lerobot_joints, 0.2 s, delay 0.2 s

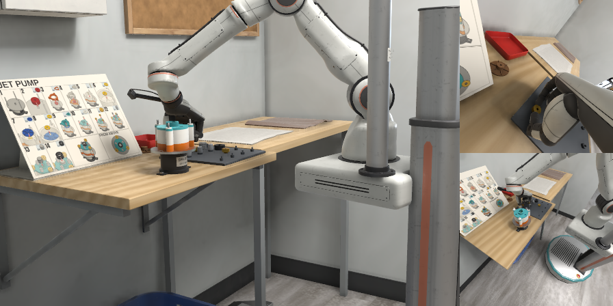R joints -40 33 93 -64 83 99, 591 257 859, 1 -2 -100, 44 -90 2, 7, tips 25 46 154, 25 86 156, 9 62 91, -14 59 81, -31 59 73. Torso joints 462. Base. Camera -777 1357 1174, 71 -68 -18, -70 -72 -2
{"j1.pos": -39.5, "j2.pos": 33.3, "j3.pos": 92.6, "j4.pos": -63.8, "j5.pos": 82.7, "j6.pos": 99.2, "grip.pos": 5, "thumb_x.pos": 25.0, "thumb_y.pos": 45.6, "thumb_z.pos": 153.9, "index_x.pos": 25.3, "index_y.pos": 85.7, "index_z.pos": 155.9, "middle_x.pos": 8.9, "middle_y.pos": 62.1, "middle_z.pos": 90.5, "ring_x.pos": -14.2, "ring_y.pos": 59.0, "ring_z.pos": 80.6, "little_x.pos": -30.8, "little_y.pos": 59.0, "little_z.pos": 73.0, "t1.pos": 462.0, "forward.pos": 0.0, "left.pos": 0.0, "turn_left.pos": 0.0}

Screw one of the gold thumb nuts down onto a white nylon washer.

{"j1.pos": -41.5, "j2.pos": 32.6, "j3.pos": 88.8, "j4.pos": -64.6, "j5.pos": 89.4, "j6.pos": 96.2, "grip.pos": 0, "thumb_x.pos": 25.6, "thumb_y.pos": 52.0, "thumb_z.pos": 151.6, "index_x.pos": 26.5, "index_y.pos": 79.1, "index_z.pos": 153.1, "middle_x.pos": 8.9, "middle_y.pos": 64.1, "middle_z.pos": 88.5, "ring_x.pos": -14.2, "ring_y.pos": 60.3, "ring_z.pos": 79.9, "little_x.pos": -30.4, "little_y.pos": 59.3, "little_z.pos": 72.1, "t1.pos": 462.0, "forward.pos": 0.0, "left.pos": 0.0, "turn_left.pos": 0.0}
